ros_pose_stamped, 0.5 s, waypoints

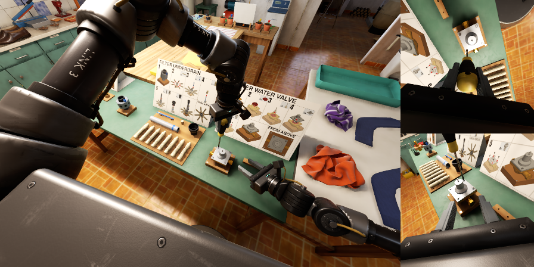R 448 -64 132, 55 72 -43, 79 -61 0, 46. L 535 68 233, 0 0 -100, -69 72 0, 33. Base. Camera 121 25 705, 58 20 -79, 32 -95 0
right_pose: {position: {x: 0.4483, y: -0.0642, z: 0.1324}, orientation: {x: -0.758, y: -0.371, z: -0.481, w: 0.236}}
right_gripper: {position: 0.0464}
left_pose: {position: {x: 0.5354, y: 0.0681, z: 0.2334}, orientation: {x: -0.373, y: 0.928, z: -0.001, w: 0.001}}
left_gripper: {position: 0.0327}
base: {forward: 0.0000, left: 0.0000, turn_left: 0.000}

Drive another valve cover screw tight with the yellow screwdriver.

right_pose: {position: {x: 0.4483, y: -0.0645, z: 0.1321}, orientation: {x: -0.758, y: -0.371, z: -0.481, w: 0.237}}
left_pose: {position: {x: 0.5365, y: 0.0662, z: 0.2392}, orientation: {x: -0.417, y: 0.909, z: 0.002, w: 0.000}}
left_gripper: {position: 0.0002}
